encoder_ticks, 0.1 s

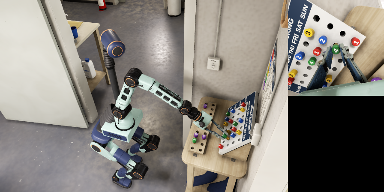R joints 8 18 7 104 -12 3 55, 717 -16 892, 82 0 -57, -41 -71 -58, 24. Torso joints 102. Base. Camera 748 -1003 2115, -34 65 -68, 92 38 -10
2136,2253,2128,3233,1908,2081,2673,24,102,0,0,2048

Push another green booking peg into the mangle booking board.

2120,2280,2111,3212,1907,2075,2674,0,102,0,0,2048
